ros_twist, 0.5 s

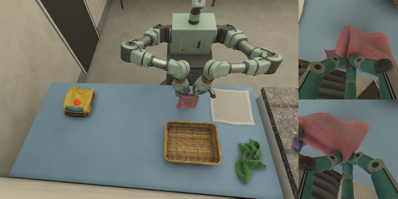R 443 -63 981, -1 10 -99, 0 -99 -10, 1, tips 0 -17 144, 7 -1 146, -3 0 145. L 439 36 984, 0 -16 -99, 87 -49 8, 5, tips 0 9 145, 4 -7 145, -14 -2 146. Base. Camera 974 -146 1835, -49 -11 -87, -10 99 -7

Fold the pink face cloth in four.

right_twist: {linear: {x: 0.000, y: 0.000, z: 0.000}, angular: {x: 0.00, y: 0.00, z: 0.00}}
right_gripper: {position: 0.038}
right_thumb: {thumb_x: 0.000, thumb_y: 0.000, thumb_z: 0.000}
right_index: {index_x: 0.000, index_y: 0.000, index_z: 0.000}
right_middle: {middle_x: 0.000, middle_y: 0.000, middle_z: 0.000}
left_twist: {linear: {x: 0.000, y: 0.000, z: 0.000}, angular: {x: 0.00, y: 0.00, z: 0.00}}
left_gripper: {position: 0.038}
left_thumb: {thumb_x: 0.000, thumb_y: 0.000, thumb_z: 0.000}
left_index: {index_x: 0.000, index_y: 0.000, index_z: 0.000}
left_middle: {middle_x: 0.000, middle_y: 0.000, middle_z: 0.000}
cmd_vel: {linear: {x: 0.000, y: 0.000}, angular: {z: 0.000}}
